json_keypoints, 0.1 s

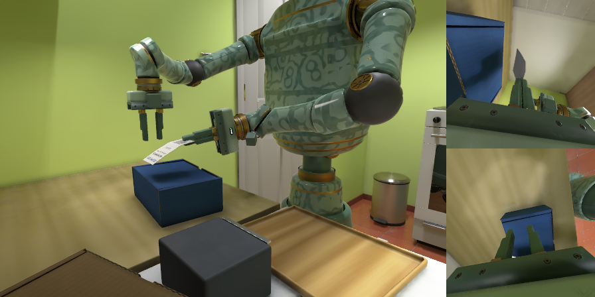R 554 -76 165, 1 -1 -100, -100 -5 -1, 28. L 499 47 164, 97 -17 -16, 16 -4 99, 0. Base. Camera 742 677 279, -47 -86 -20, -88 48 -3
{"right": {"points": [552.3, -75.7, 284.7, 577.7, -75.1, 165.0, 529.7, -77.7, 164.5]}, "left": {"points": [381.9, 66.9, 183.2, 500.2, 46.1, 173.5, 497.0, 47.0, 153.6]}, "base": [0.0, 0.0, 0.000]}

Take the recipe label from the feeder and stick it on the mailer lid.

{"right": {"points": [552.2, -75.5, 284.5, 577.6, -74.9, 164.8, 529.6, -77.5, 164.3]}, "left": {"points": [381.3, 45.2, 183.6, 499.3, 23.6, 173.5, 496.1, 24.4, 153.8]}}
